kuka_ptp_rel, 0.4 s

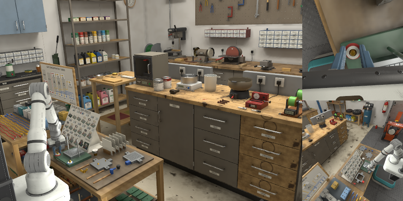R joints -51 31 120 17 20 -45, 351 398 53, 3 20 -98, 99 -17 0, 29. Torso joints 418. Base. Camera -426 -1359 954, 68 68 -29, 70 -72 -5

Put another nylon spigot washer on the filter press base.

PTP_REL {A1 -0.01, A2 0.57, A3 -0.02, A4 0.25, A5 -0.62, A6 -0.30}
GRIP(41.7)
